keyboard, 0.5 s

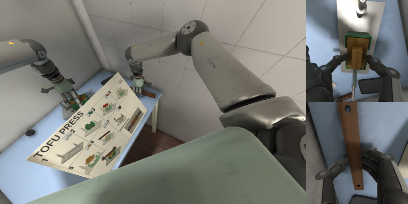R -92 588 499, 1 100 0, -38 0 -92, 25, tips 0 -26 145, 23 16 146, 0 16 147, -23 17 147. L -485 516 387, 1 100 -2, -49 2 87, 39, tips 0 29 144, 23 -102 129, 0 -27 146, -23 -99 132. Base. Camera 608, 0 82 57, 100 0 0

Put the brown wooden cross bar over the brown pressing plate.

R> d10 r71 s8 x15 index 0 -1 -1 middle 0 -1 -1 ring 0 -1 0 L> d3 r42 s10 q22
